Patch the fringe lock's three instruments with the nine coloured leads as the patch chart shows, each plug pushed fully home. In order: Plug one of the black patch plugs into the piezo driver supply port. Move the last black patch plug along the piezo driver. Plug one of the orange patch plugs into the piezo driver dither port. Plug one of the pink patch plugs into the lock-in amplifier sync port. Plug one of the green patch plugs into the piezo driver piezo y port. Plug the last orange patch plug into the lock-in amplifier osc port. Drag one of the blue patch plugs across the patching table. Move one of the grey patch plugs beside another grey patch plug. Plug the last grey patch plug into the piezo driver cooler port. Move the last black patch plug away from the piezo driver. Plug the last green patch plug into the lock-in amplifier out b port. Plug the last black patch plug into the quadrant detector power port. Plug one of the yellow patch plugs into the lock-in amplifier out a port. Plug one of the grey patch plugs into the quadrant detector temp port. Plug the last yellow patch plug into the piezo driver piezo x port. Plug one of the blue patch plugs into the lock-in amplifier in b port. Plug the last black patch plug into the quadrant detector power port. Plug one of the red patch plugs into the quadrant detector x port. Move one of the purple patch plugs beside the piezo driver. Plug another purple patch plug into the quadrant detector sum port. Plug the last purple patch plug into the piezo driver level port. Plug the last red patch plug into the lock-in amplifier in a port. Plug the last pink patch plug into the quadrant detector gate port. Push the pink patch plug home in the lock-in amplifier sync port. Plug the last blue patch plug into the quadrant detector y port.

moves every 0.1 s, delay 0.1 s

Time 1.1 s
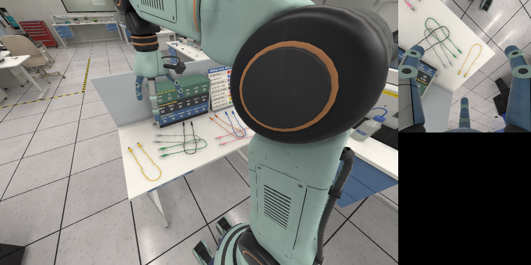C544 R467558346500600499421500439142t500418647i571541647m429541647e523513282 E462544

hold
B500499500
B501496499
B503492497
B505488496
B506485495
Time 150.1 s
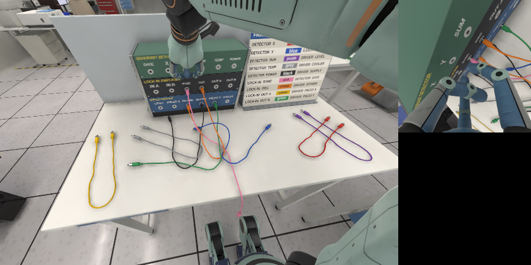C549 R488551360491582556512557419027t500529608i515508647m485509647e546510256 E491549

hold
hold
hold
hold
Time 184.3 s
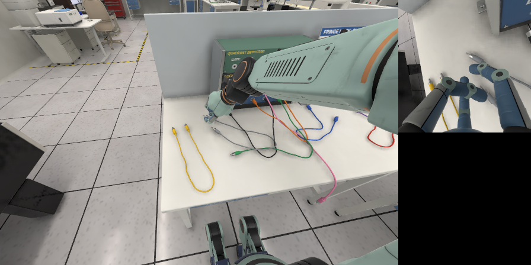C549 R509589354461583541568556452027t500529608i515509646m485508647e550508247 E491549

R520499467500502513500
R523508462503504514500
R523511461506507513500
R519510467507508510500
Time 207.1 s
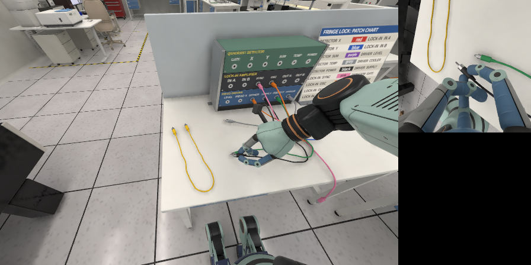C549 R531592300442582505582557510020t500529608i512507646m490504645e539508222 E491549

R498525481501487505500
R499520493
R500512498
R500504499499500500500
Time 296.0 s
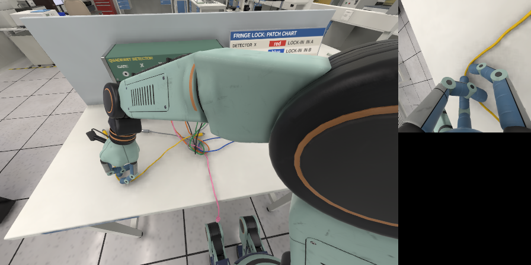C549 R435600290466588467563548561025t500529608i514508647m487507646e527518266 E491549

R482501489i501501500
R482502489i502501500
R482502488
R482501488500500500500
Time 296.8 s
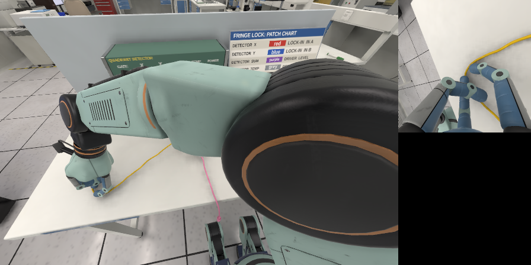C549 R420600280466588467563547562025t500529608i515508647m487507646e517521266 E491549

R481502489i499500500
R481502489
R481502488i501500500
R482502488i501500500
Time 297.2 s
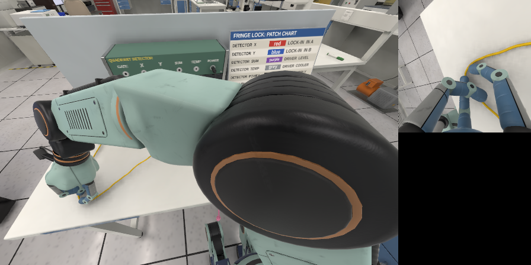C549 R413600276466588467563547561024t500529608i514508647m487507645e512523266 E491549

R484501490
R490502494
hold
hold
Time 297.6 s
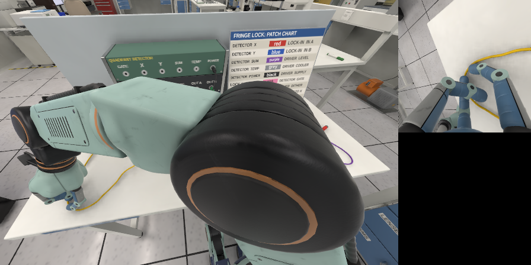C549 R408601273466588467563547561025t500529608i515508646m487506645e509525265 E491549

R499501499i501501501
Ri502501501
R499495499
R500482499499500501500
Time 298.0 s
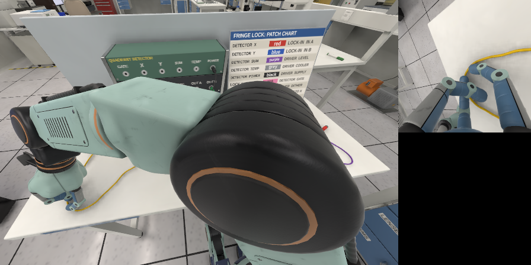C549 R408600273466588467563547561026t500529608i515509647m486507646e510525265 E491549

R500473500i500500501
R501471500i499500500
R500480500
R500490500i499499499
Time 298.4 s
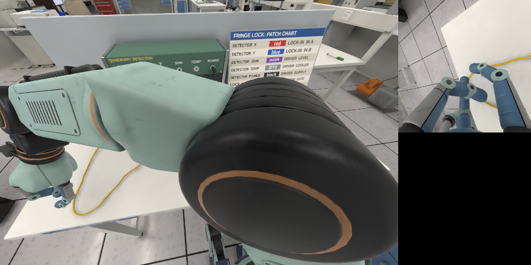C549 R408589273465587466563548561027t500529608i515509647m485508647e511523264 E491549

hold
hold
hold
hold
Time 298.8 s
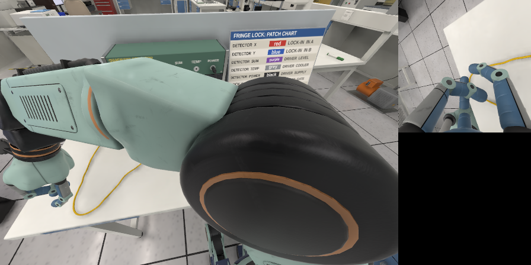C549 R408588273465587466563549561026t500529608i515508647m485508647e511523264 E491549

hold
hold
hold
hold
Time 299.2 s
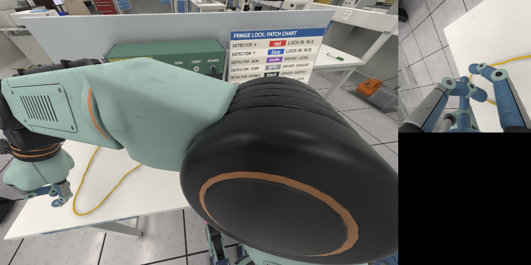C549 R408588273465587466563549561026t500529608i515508647m485508647e511523264 E491549

hold
hold
hold
hold
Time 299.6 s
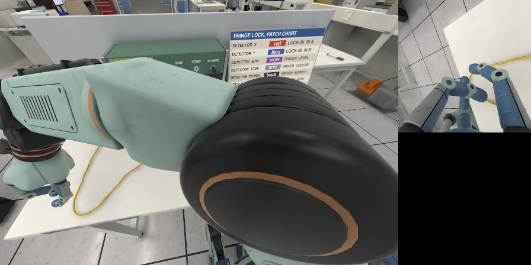C549 R408588273465587466563549561026t500529608i515508647m485508647e511523264 E491549

hold
hold
hold
hold
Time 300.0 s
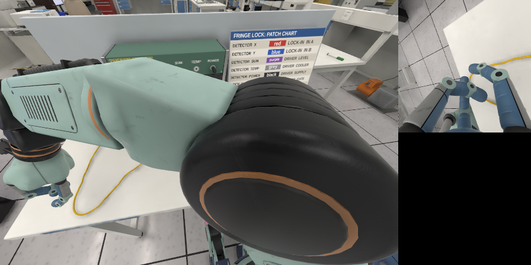C549 R408588273465587466563549561026t500529608i515508647m485508647e511523264 E491549

hold
hold
hold
hold
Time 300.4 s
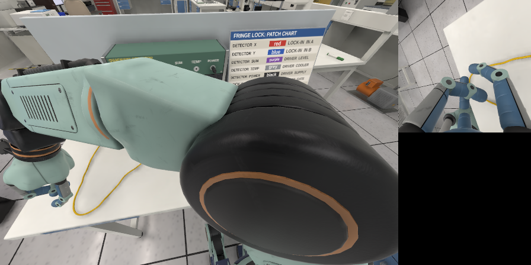C549 R408588273465587466563549561026t500529608i515508647m485508647e511523264 E491549

hold
hold
hold
hold
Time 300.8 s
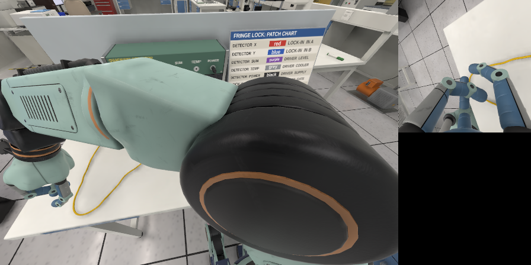C549 R408588273465587466563549561026t500529608i515508647m485508647e511523264 E491549

hold
hold
hold
hold
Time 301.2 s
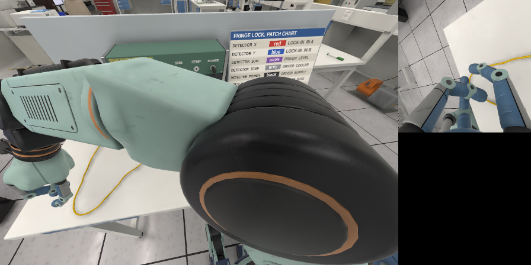C549 R408588273465587466563549561026t500529608i515508647m485508647e511523264 E491549

hold
hold
hold
hold
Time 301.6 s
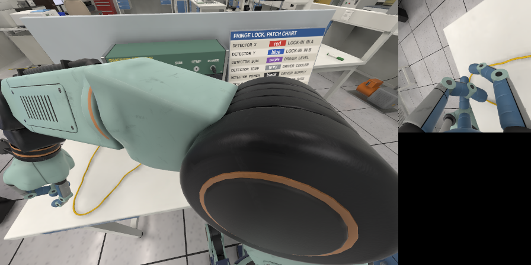C549 R408588273465587466563549561026t500529608i515508647m485508647e511523264 E491549

hold
hold
hold
hold
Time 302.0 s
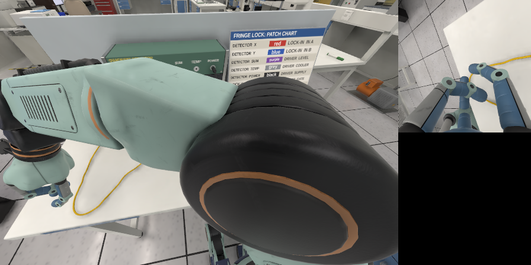C549 R408588273465587466563549561026t500529608i515508647m485508647e511523264 E491549

hold
hold
hold
hold
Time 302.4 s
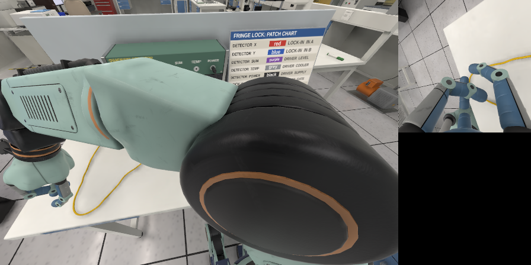C549 R408588273465587466563549561026t500529608i515508647m485508647e511523264 E491549

hold
hold
hold
hold
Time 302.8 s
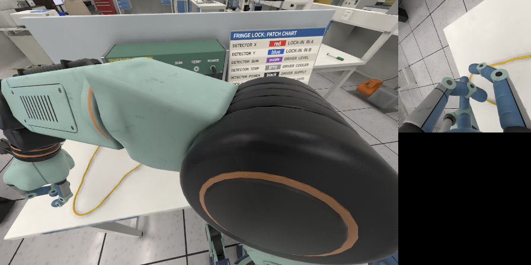C549 R408588273465587466563549561026t500529608i515508647m485508647e511523264 E491549

hold
hold
hold
hold
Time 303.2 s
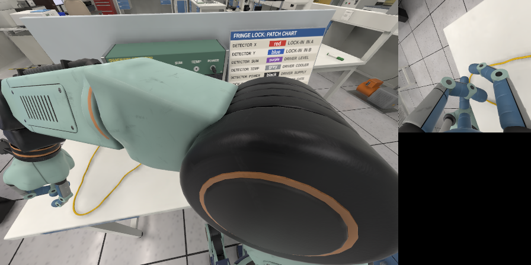C549 R408588273465587466563549561026t500529608i515508647m485508647e511523264 E491549

hold
hold
hold
hold
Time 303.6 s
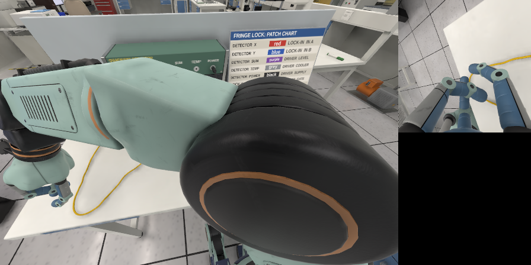C549 R408588273465587466563549561026t500529608i515508647m485508647e511523264 E491549

hold
hold
hold
hold
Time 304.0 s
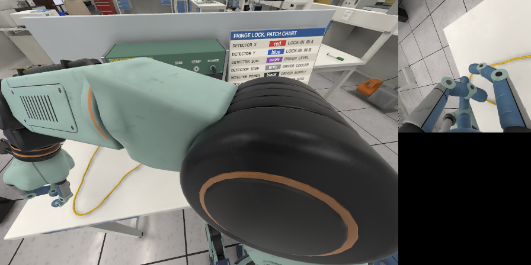C549 R408588273465587466563549561026t500529608i515508647m485508647e511523264 E491549

hold
hold
hold
hold
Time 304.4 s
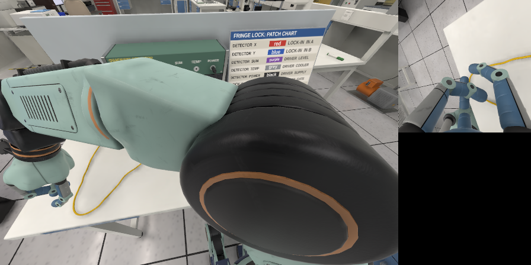C549 R408588273465587466563549561026t500529608i515508647m485508647e511523264 E491549

hold
hold
hold
R503499504504493500500
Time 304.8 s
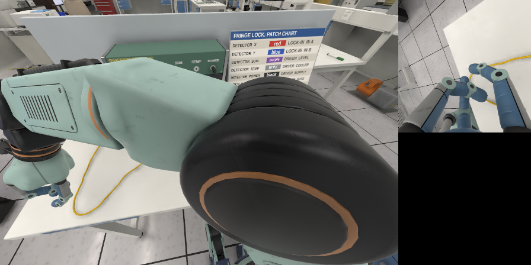C549 R408588273465587466563549561026t500529608i515508647m485508647e511523264 E491549

R507498507508485501500
R510497510512477501500
R513495512515471501500
R514495513516468500500
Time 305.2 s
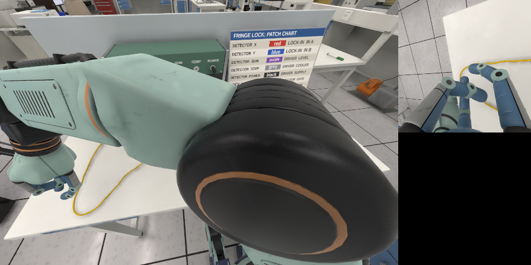C549 R413587277473592471538537585026t500529608i515508647m485508647e511523264 E491549

R515495515516466499500
R515496515514466498500
R515496514514465498500
R515496514513465497500
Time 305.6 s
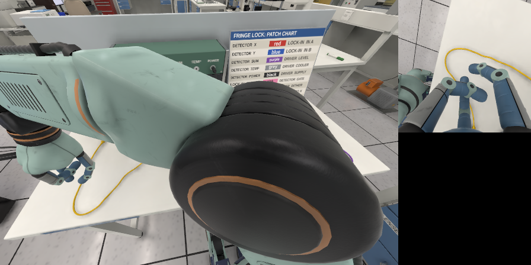C549 R420585284487598482490516598026t500529608i515508647m485508647e510524264 E491549

R515495514512464495500
R515496515511464494500
R515496515510464493500
R516497514509465492500
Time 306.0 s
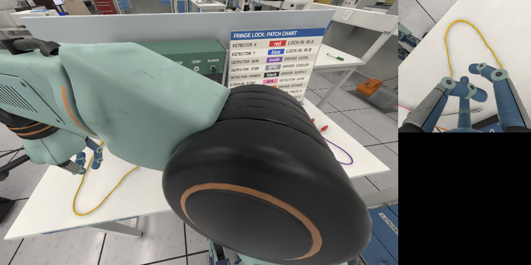C549 R427583291500600495441504580026t500529608i515508647m485508647e508525263 E491549

R516498515508464491500
R515499515507465490500
R515500515507464488500
R516502515506464487500
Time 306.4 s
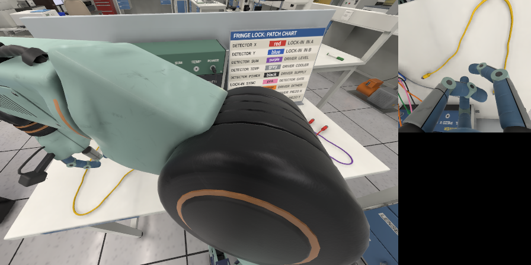C549 R434583298514599510408509538026t500529608i515508647m485508647e508525263 E491549

R516502515504466486500
R517502516504466485500
R517502515503466483500
R517502515502467482500
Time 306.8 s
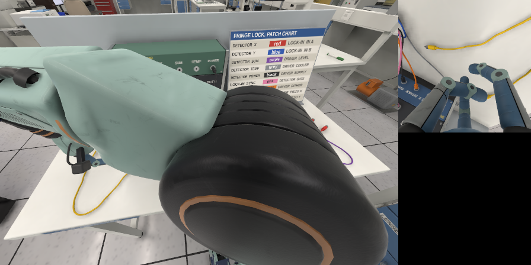C549 R442583305526593525405529489026t500529608i515508647m485508647e508524262 E491549

R516503516501468481500
R516502516500469480500
R516502514499471480500
R513502512499477483500
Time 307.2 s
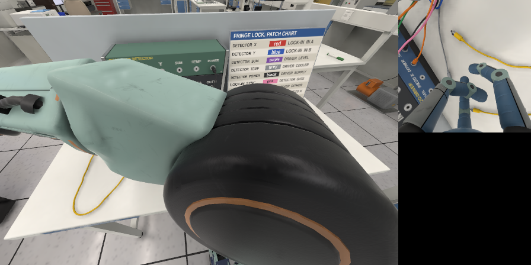C549 R450584313537583541435555447026t500529608i515508647m485508647e509523262 E491549

R509502509500484487500
R505501505500491492500
hold
hold
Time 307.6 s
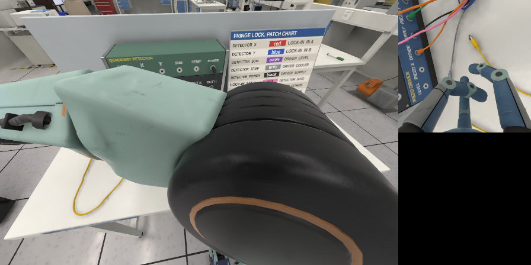C549 R452584315540580545448560440026t500529608i515508647m485508647e510523262 E491549

R500500500500500500500
hold
R501501500500501500500
R503504500501505499500
R506508500502510498500
R509512500503514496500
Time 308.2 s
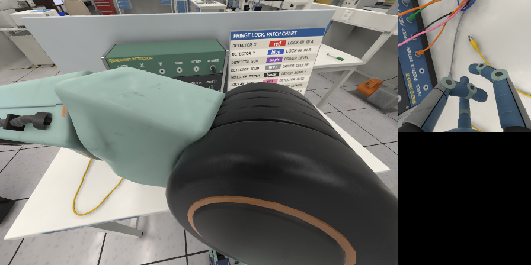C549 R453586315543579544445561443026t500529608i515508647m485508647e508524263 E491549

R511513501504517495500
R510512501504515496500
R508510500503512497500
R505506500502507498500
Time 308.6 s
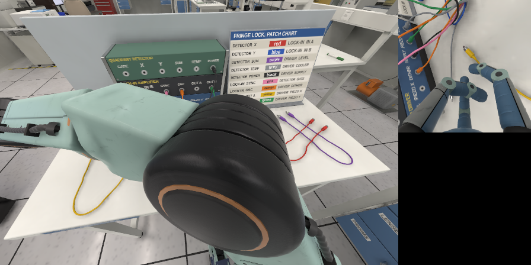C549 R458591315557574537438568460026t500529608i515508647m485508647e503529265 E491549

R501502500
hold
hold
R507506501501500497500
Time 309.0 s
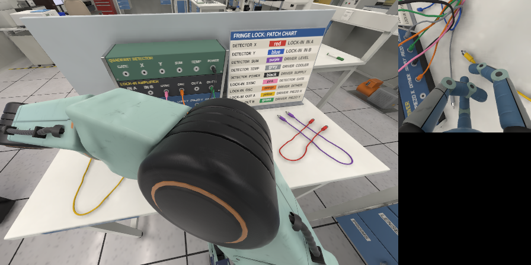C549 R458591315559572535437569463026t500529608i515508647m485508647e502529265 E491549

R514512502503500494500
R517516503503500494500
R517518503503500494500
R512518502
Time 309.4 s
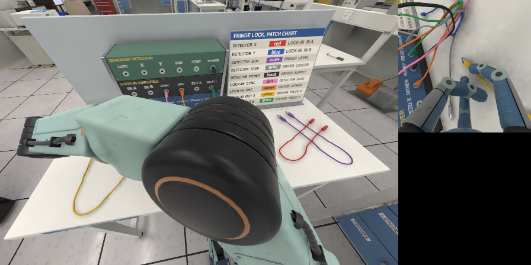C549 R465598316565566538444576466026t500529608i515508647m485508647e503529266 E491549

R506516502
R502508501
Ri501504501m499504501
Ri502508503m499509502
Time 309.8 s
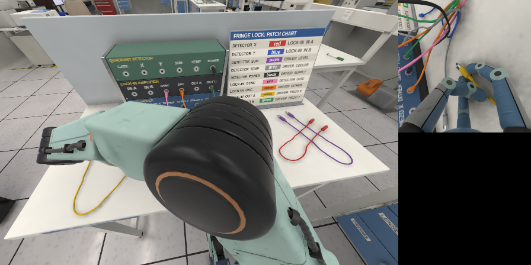C549 R467601316566565539445576467023t500529608i514505645m486504645e503529267 E491549

Ri503512504m498513503
Ri504516504m497517503
Ri505518504m497519503
R499505500500500500500i506520504m496520503
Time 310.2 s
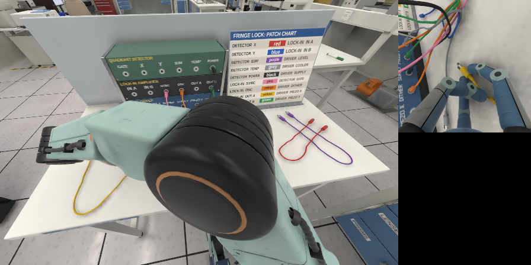C549 R467601317566565539444576467025t500529608i514508646m486508646e503529267 E491549

hold
Ri492495499m509495499
Ri484490490m516491490
Ri484491490
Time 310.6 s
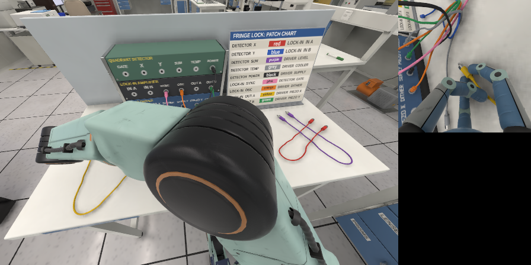C549 R467601316566565539444576467020t500529608i512504646m488504646e503530267 E491549

Ri487497492m512497493
Ri487499494m512500495
Ri487498494
Ri487497494
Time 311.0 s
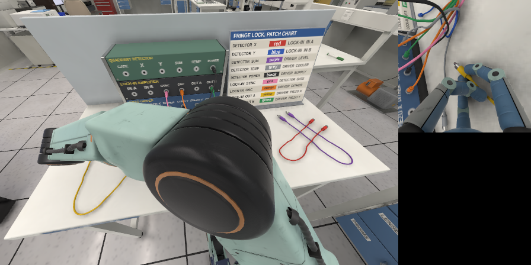C549 R467602316566565539444576467018t500528609i511502644m488502644e503530267 E491549

hold
hold
hold
Ri482496489m518495489
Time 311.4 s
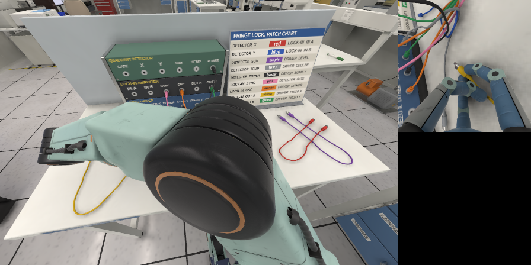C549 R467602316566565539444576467019t500529608i511501644m488502644e503530267 E491549

hold
hold
Ri482497490m518497490
hold
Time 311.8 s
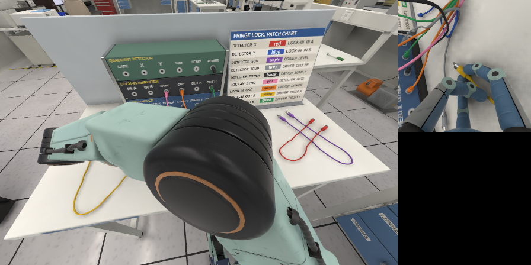C549 R467602316566565539444576467018t500529608i511500643m488501643e503530267 E491549

hold
hold
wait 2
R500498500
R500495500
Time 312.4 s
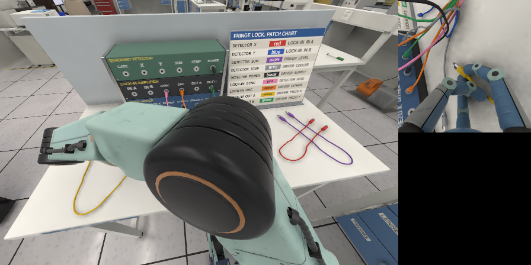C549 R467602316566565539444576467018t500529608i511500643m488501643e503529267 E491549

R500492501
R500491500
R500489500
R501483500499498500500
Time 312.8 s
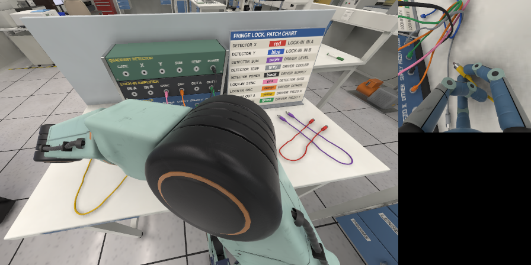C549 R467598316566565539444576467018t500529608i511500643m488501643e504529266 E491549

R504468502497493502500
R508452505495487505500
R513444507493478508500
R517444510493469508500
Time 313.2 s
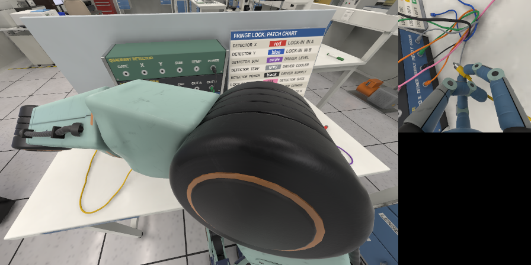C549 R470579319552572546448569450018t500529608i511500643m488501643e518519262 E491549

R524452514496465507500
R530462519500463505500
R538478526504462502500
R543491530508463499500
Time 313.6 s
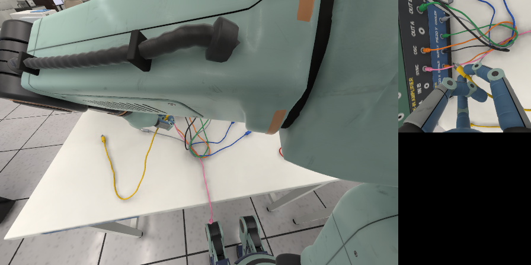C549 R479564326521576561472565429018t500529608i511500643m488501643e550509252 E491549

R543498534511467498500
R539503538512471497500
R526511542508482497500
R513517544504493498500
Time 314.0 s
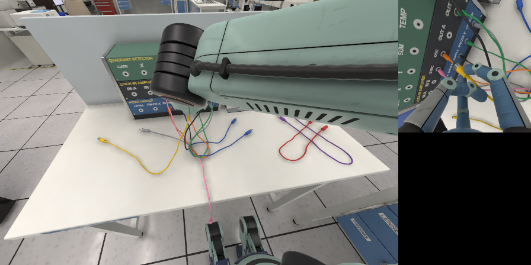C549 R495564342491566575507575434018t500529608i511500643m488501643e563507238 E491549

R505518539502498499500
R503514528
R502508514
hold
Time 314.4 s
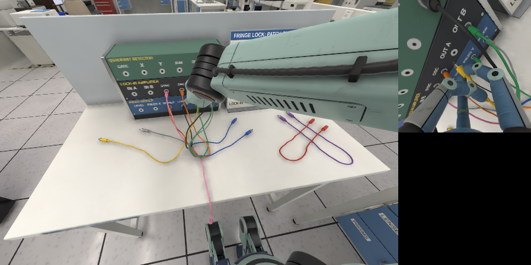C549 R498570356489565576511576436018t500529608i511500643m488501643e556507242 E491549

R500501501
hold
hold
hold
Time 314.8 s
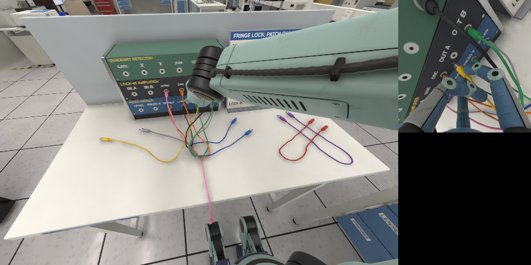C549 R498570357489564576510577436018t500529608i511500643m488501643e556507242 E491549

hold
hold
hold
R500501503495502500500
